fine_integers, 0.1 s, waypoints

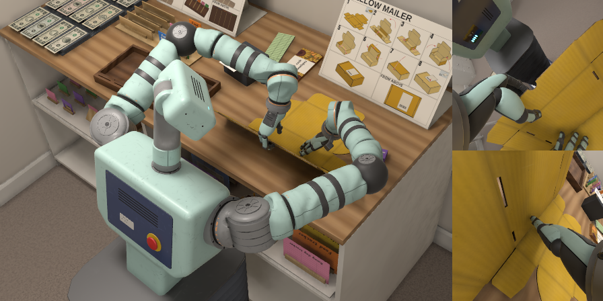R 560 -109 819, 1 -31 -95, 0 95 -31, 25, tips 47 87 63, 22 119 84, 4 130 83. L 435 -23 964, 38 1 -93, 93 0 38, 30, tips 13 -18 105, 18 -60 105, 4 -61 105. Base. Camera -508 -832 2230, 47 50 -72, 67 -74 -8
55981,-10859,81920,-53,30951,-4980,2467,4673,8721,6269,2211,11850,8406,351,13045,8329,43524,-2262,96372,20072,20167,3998,3036,1286,-1755,10470,1772,-6013,10522,364,-6088,10497,0,0,0

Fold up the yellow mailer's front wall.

55863,-10939,81502,-118,30896,-5451,2144,4680,8737,6280,2231,12050,8118,529,12390,9004,45168,-2305,97409,20204,20329,3861,3023,1303,-1747,10447,1763,-5916,10554,362,-6076,10551,59,-18,-3
